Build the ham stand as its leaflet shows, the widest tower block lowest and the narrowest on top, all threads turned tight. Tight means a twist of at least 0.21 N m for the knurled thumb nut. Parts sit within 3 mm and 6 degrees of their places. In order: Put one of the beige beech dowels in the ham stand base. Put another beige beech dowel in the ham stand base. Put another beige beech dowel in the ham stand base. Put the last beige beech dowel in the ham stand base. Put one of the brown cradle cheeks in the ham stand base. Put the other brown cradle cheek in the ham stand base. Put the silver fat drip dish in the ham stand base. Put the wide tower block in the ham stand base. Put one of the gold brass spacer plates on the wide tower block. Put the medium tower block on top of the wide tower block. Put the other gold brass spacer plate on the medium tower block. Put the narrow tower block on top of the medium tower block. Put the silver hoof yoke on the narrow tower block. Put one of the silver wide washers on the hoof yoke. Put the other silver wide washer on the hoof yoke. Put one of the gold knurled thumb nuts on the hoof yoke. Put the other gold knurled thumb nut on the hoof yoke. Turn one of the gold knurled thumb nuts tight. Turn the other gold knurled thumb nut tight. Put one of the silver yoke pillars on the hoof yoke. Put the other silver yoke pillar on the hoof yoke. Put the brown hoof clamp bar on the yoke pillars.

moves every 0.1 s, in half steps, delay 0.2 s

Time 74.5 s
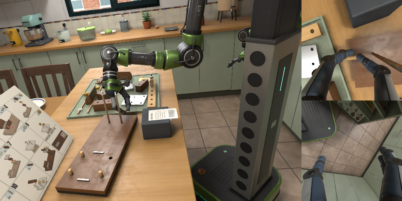C529 R623634563475591534447458573126t500425646i512574647m488574647e675542493 L458616451529596497460509409019t500520645i512496646m488472646e534571478

L501516494
L501522494
L501522494
L502520496
L501516498
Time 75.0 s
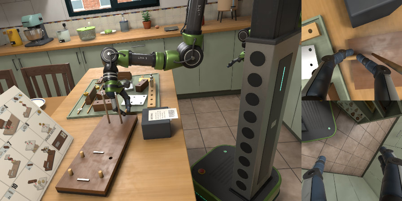C529 R623634563475591534447458573126t500425646i512574647m488574647e675542493 L458618451529596497460509409019t500520645i512496646m488472646e534571478

L503512499
hold
L502506501t500497499i500501499m500506498
Lt500496499i500502499m500507498
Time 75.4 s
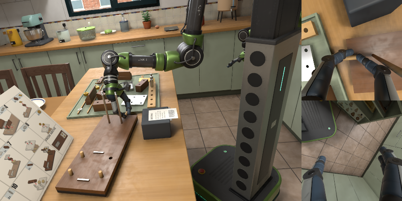C529 R623634563475591534447458573126t500425646i512574647m488574647e675542493 L458621450529596497460509409018t500519645i512496646m488471646e534571478

Lm500508498
Lt500495499i500502499m500509498
Lt500496499m500507498
Lt500498500i500501500m500503500
Lt500501500i500498501m500499500
L501502503t500502500i500496501m500498500
